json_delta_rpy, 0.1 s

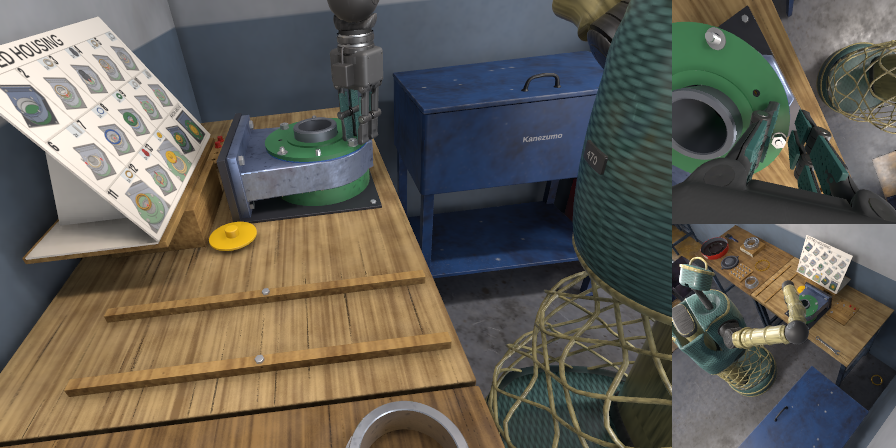R 543 -186 982, 1 0 -100, -83 56 -1, 24. Base. Camera 481 559 1266, 14 -82 -55, -99 -11 -9

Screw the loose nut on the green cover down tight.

{"arm": {"position": {"x": 11.5, "y": 15.8, "z": 0.1}}}
